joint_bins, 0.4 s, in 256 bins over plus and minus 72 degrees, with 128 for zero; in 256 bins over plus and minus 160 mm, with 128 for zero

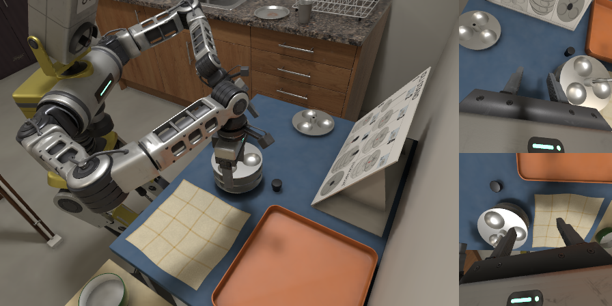R joints 103 39 -90 83 -80 100 -123, 501 -212 1010, -1 0 -100, -21 -98 0, 82. L joints 106 31 -106 108 -117 57 -114, 529 38 971, 61 -25 -75, -39 -92 -1, 48. Torso joints 360. Base. Camera 578 -714 1569, -12 70 -70, 99 10 -7

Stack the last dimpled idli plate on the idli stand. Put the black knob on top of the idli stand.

118 101 124 91 123 119 138 148 122 129 126 102 133 119 112 112 128 128 128 128
